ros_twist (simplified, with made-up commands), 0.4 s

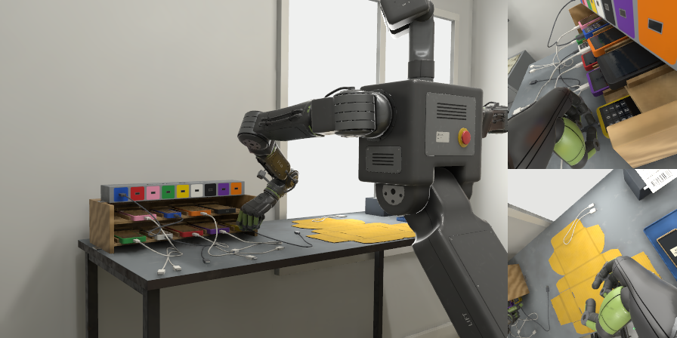R 472 -421 265, -4 91 -42, 55 -33 -77, 8, tips 17 31 107, 18 64 108, 7 43 74, -10 40 66, -22 39 59. L 550 161 26, 25 4 -97, 8 -100 -2, 0, tips 15 -37 106, 19 -53 108, 7 -45 63, -10 -43 56, -22 -42 51. Base. Camera -752 1048 303, 82 -57 -5, -57 -82 1

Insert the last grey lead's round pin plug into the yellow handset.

right_twist: {linear: {x: -0.001, y: 0.000, z: 0.001}, angular: {x: 0.00, y: 0.00, z: 0.00}}
right_gripper: {position: 0.008}
right_thumb: {thumb_x: 0.000, thumb_y: 0.000, thumb_z: 0.000}
right_index: {index_x: 0.000, index_y: 0.000, index_z: 0.000}
right_middle: {middle_x: 0.000, middle_y: 0.000, middle_z: 0.000}
right_ring: {ring_x: 0.000, ring_y: 0.000, ring_z: 0.000}
right_little: {little_x: 0.000, little_y: 0.000, little_z: 0.000}
left_twist: {linear: {x: -0.001, y: 0.000, z: 0.001}, angular: {x: 0.00, y: 0.00, z: 0.00}}
left_gripper: {position: 0.010}
left_thumb: {thumb_x: 0.000, thumb_y: 0.040, thumb_z: 0.013}
left_index: {index_x: -0.006, index_y: -0.043, index_z: 0.007}
left_middle: {middle_x: 0.000, middle_y: 0.004, middle_z: 0.014}
left_ring: {ring_x: 0.001, ring_y: 0.005, ring_z: 0.007}
left_little: {little_x: 0.001, little_y: 0.005, little_z: 0.010}
cmd_vel: {linear: {x: 0.000, y: 0.000}, angular: {z: 0.000}}
